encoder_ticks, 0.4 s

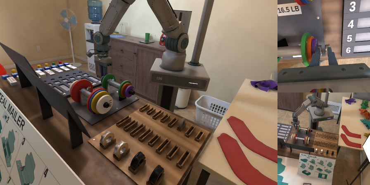R joints 38 40 -38 119 43 36 -79, 220 -407 101, 0 1 -100, -45 -89 -1, 20. Torso joints 559. Base. Camera 1057 -20 471, -87 -16 -47, -22 97 7
2481,2505,1616,3398,2537,2458,1148,20,559,0,0,2048

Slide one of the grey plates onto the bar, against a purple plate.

2439,2473,1569,3405,2513,2492,1169,24,559,0,0,2048
